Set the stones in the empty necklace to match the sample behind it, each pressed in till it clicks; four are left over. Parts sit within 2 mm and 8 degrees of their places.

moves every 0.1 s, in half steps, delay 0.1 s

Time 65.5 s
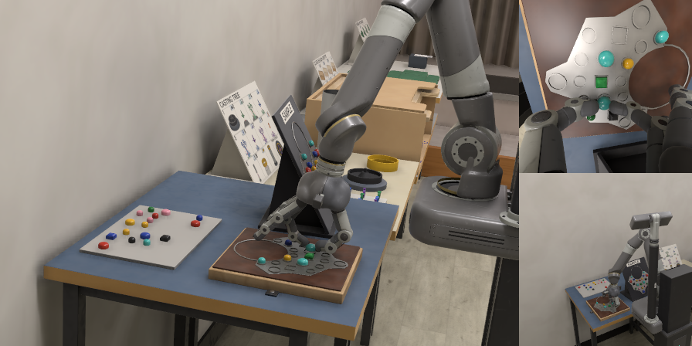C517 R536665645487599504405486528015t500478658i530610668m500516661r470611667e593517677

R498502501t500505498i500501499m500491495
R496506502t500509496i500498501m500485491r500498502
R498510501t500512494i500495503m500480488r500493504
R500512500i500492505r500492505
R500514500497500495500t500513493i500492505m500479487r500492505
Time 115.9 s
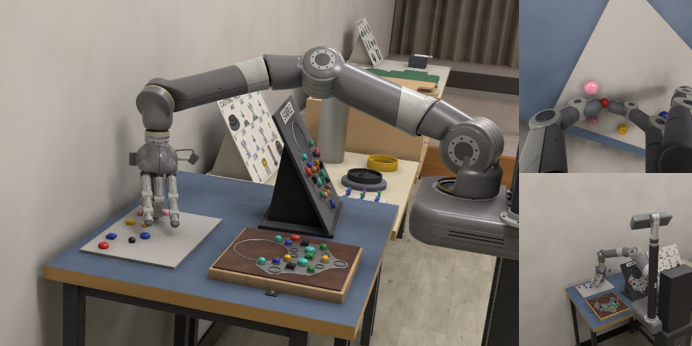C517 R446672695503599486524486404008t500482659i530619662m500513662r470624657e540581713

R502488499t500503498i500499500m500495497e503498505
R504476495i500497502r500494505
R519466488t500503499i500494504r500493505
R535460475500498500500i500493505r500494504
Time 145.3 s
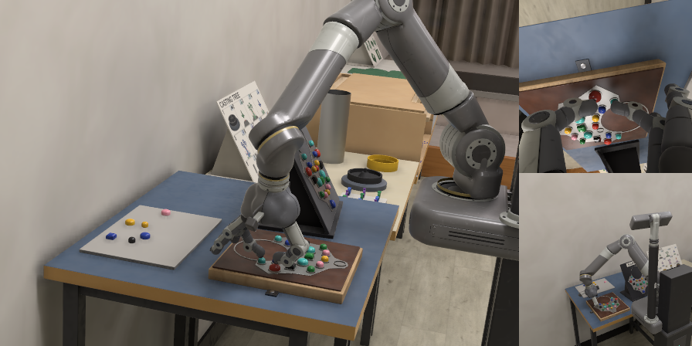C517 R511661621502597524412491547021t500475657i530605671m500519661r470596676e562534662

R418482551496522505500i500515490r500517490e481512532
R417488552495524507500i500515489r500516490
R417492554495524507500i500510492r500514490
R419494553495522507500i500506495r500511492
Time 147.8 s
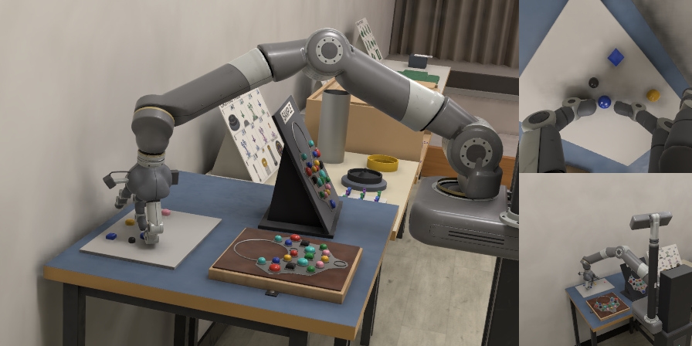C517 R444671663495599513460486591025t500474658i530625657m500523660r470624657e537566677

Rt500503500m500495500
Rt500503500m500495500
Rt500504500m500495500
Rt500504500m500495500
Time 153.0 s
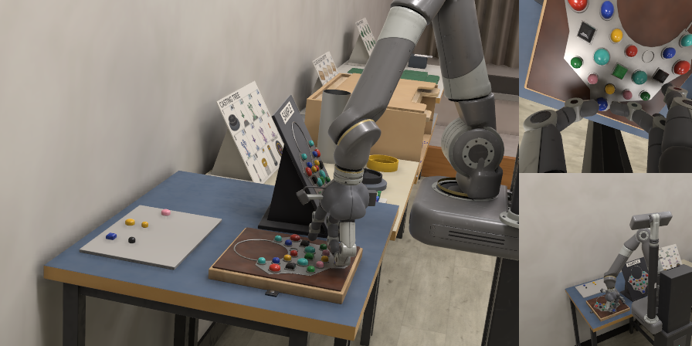C517 R548663634498600509485491598017t500477657i530602673m500518659r470601673e594517667

R407478539i500514491m500505500r500514491
R403484543i500516489r500516489
R404488545503500501500i500513490r500513490e452520525
R403490543i500509493r500510493e448522525
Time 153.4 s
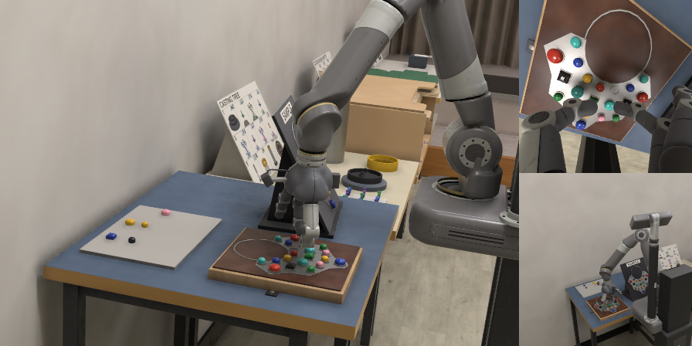C517 R529659642499600509485491598024t500475657i530617663m500523660r470616664e589518671

R400492542t500499501i500505496r500506495e448524522
R400494542i500503497e447528520
R401496544504500503500e447530519
R401498544r500501499
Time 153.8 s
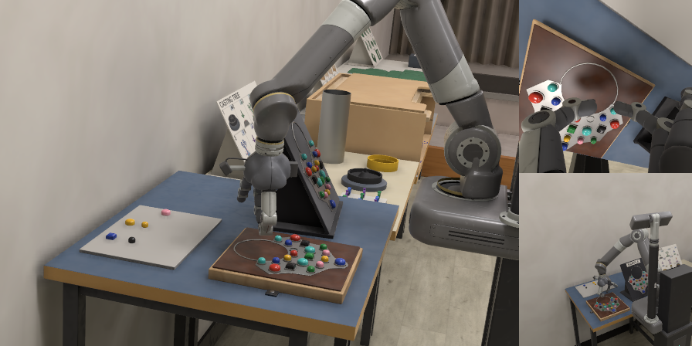C517 R507657652499599510485490598026t500474658i530623658m500523660r470624658e577524677

R403500543
R401502544
R401502544501500502500
R402504541503500501500
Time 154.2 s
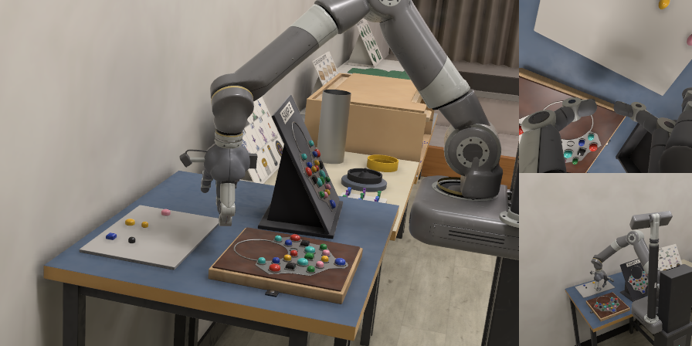C517 R485657662499599511485489598026t500474658i530624657m500523660r470624657e565532681

R402506541e444554513
R403510543502500504500e444560513
R401512544502500504500e444566509
R404516541
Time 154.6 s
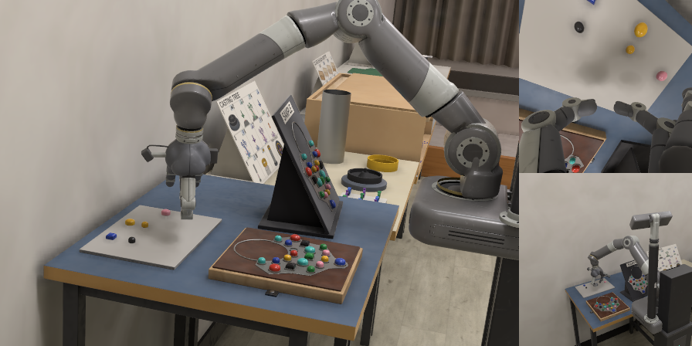C517 R463659671499599512485488598026t500474658i530624657m500523660r470624657e552544683

R411520537
R429526532
R447528523502500504500
R469524514
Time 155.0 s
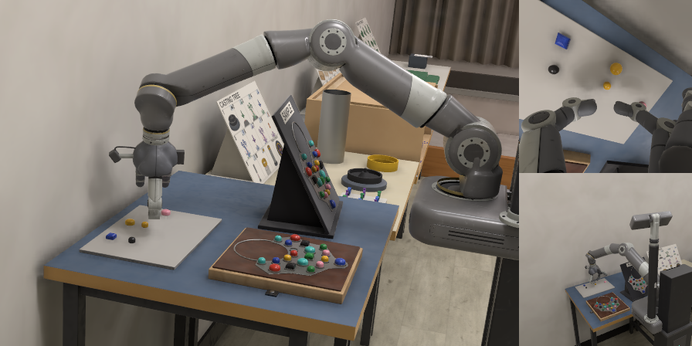C517 R445664679499599513485487598026t500474658i530624657m500523660r470624657e540561684

R485518506
R494510501501500502500
hold
hold
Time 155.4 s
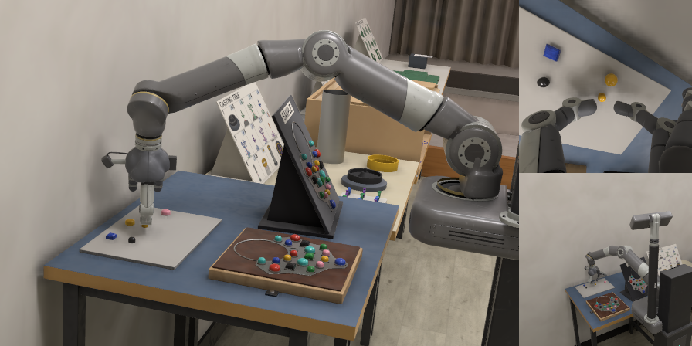C517 R442667680498599514485486598026t500474658i530624657m500523660r470624657e536567683

hold
R502512499t500505500m500496501
R501526497
R501526497t500505500m500495500
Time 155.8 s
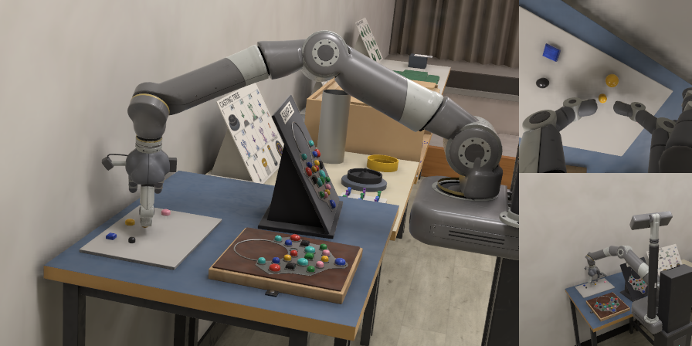C517 R442669680498599514485486598022t500476658i530624657m500522660r470624657e536567683

R499514498t500504500m500495500
R500506500m500495500
Rt500503500m500495500
Rt500504500m500495500
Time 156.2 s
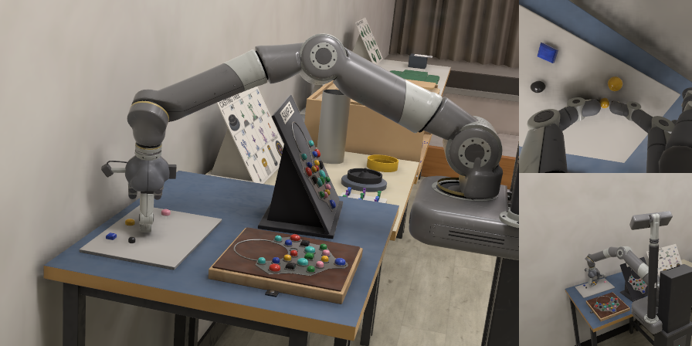C517 R442672680498599514485486598012t500480658i530624657m500516660r470624657e535569683

Rt500504500m500495500
Rt500500499m500499499
R500500500t500501498i500498503m500496497r500497503
R500498500i500496504r500494505
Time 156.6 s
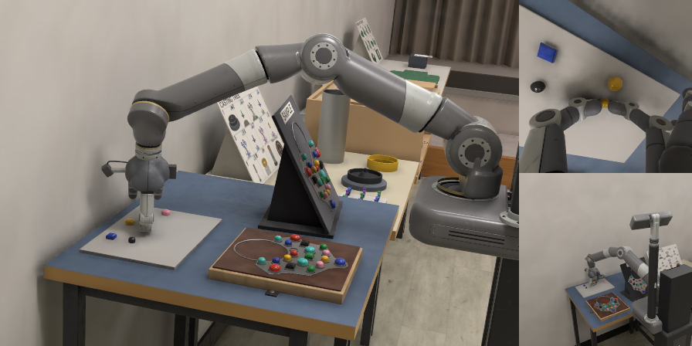C517 R442672680498599514485486598009t500482659i530624657m500514661r470624657e536569683

R500486500t500502499i500494505m500496498r500493506
R505474497500502500500i500492506r500492506
R521464489500508500500i500492506r500493505
R542460481500516500500i500493505r500494504
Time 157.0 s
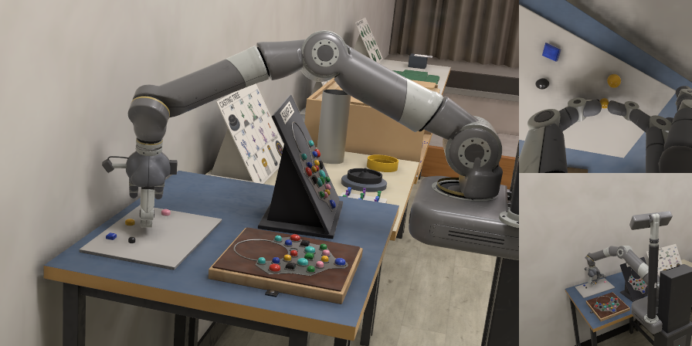C517 R443668679498599514487486598009t500481658i530617663m500513660r470616664e536567683

R565462469500526500500e539432498
R583466460500532500500e546426494
R592474457499534498500e550430488
R596482455501536497500e548438484
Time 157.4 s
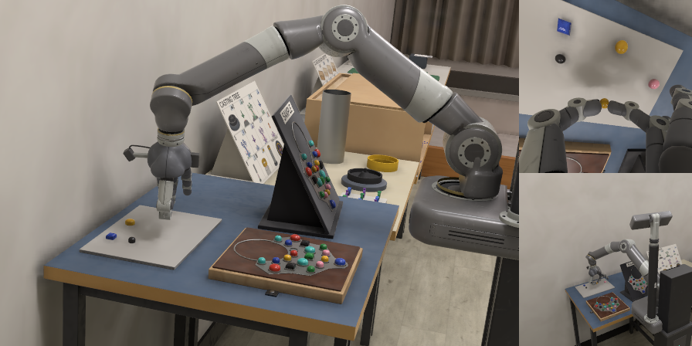C517 R458660672500599514507486599009t500481658i530612667m500513660r470612667e545553682

R596488455501536497500
R596490455499536498500
R598492459499538498500
R597494461499538498500i500499501r500499501
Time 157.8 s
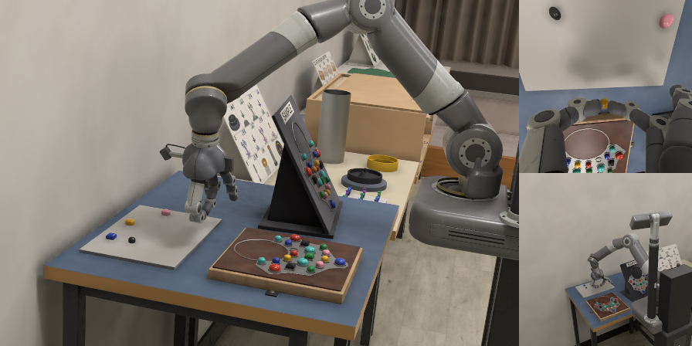C517 R480658662503599513534486593008t500481658i530612667m500513660r470612667e556539678

R597498461499536498500
R600500462499536498500
R601502464498538496500
R598506467498538496500e545470491
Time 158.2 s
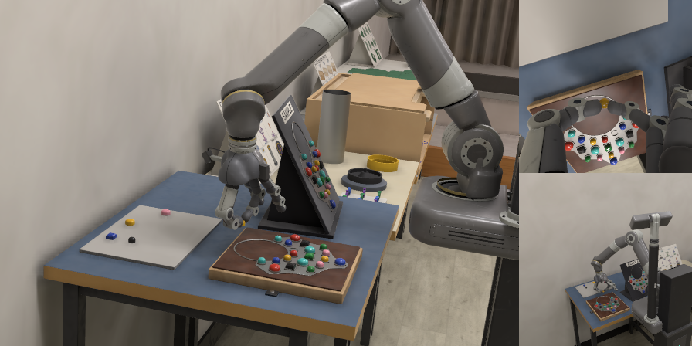C517 R502657654507599511559487580008t500481658i530611668m500513660r470611668e568529673

R595510471501536497500e543474491
R593514475501534497500
R577518478499528498500
R556522487499520498500
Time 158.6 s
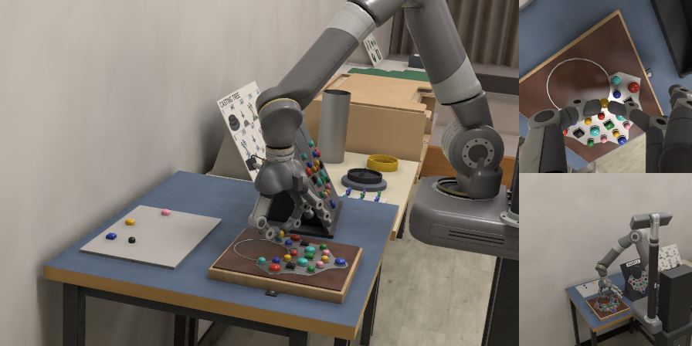C517 R522660648510599509578486561008t500481658i530611668m500513660r470611668e579523670

R533522494499510498500
R512520498499504498500
R502512499
hold
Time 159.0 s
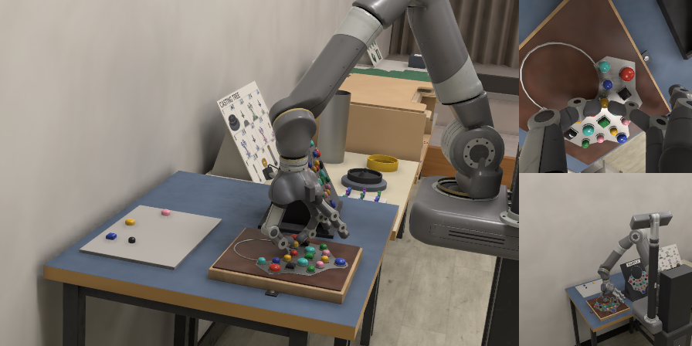C517 R528665646512599508583486555008t500481658i530611668m500513660r470611668e580522669

hold
hold
R500504500t500503498i500501499m500494497r500501500
R500508500t500507496i500499500m500489494r500499500
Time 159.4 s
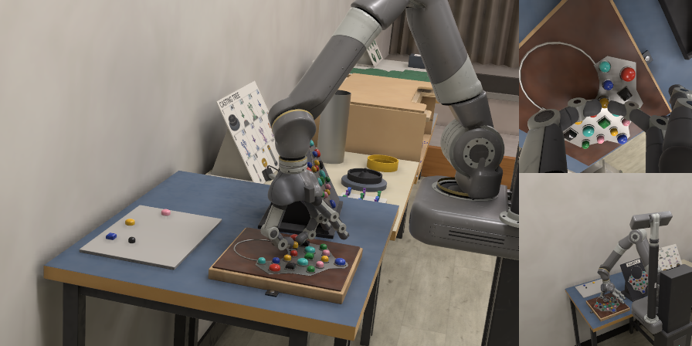C517 R528665646512599508583486555008t500481658i530611668m500513660r470611668e579522669

R500510500t500511494i500496503m500483490r500496502
R500512500t500513493i500492505m500480488r500494503
R500516500497500506500i500492505r500492505
R501520502494500510500i500493504r500492505
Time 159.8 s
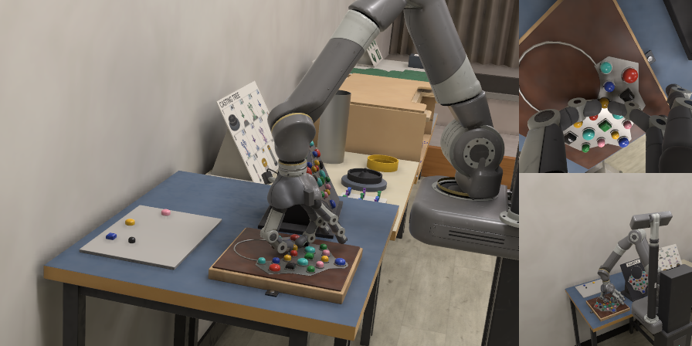C517 R528667646511599507583487555008t500482658i530605671m500514660r470607670e578523669

R501518502i500494503r500492504
Ri500495502r500494503
hold
Ri500494503r500494503
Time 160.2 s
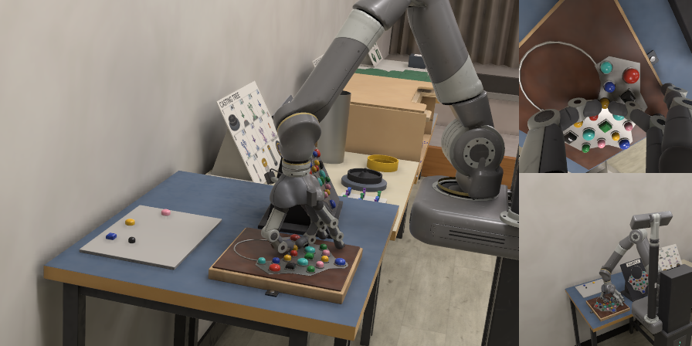C517 R528667646507600505583491555009t500482658i530601673m500514659r470601673e580522669

R501516502t500509495i500496502m500484492r500496502
R501506502t500503499i500499501m500494498r500499501
R501492502t500499500i500501500m500501500r500501500
R503468496t500498500m500502500
R504442491t500496500m500504500
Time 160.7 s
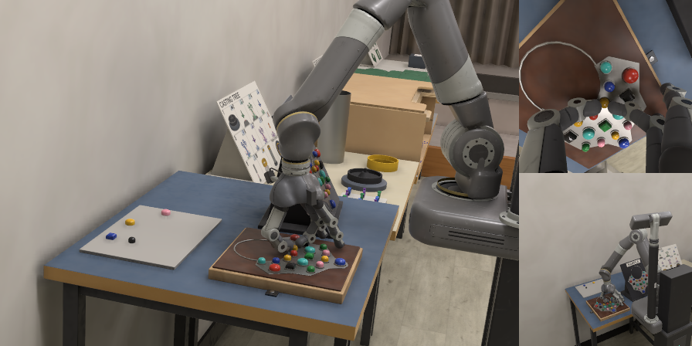C517 R528666646508600505583491555009t500481658i530601674m500514660r470601674e581522669

R510424479500500500500t500492500i500508495m500510500r500508495
R515418468503500496500t500485500i500514491m500517500r500514491
R519420459t500482506i500516489m500522510r500516490
R519424454502500495500t500484508i500515489r500514489
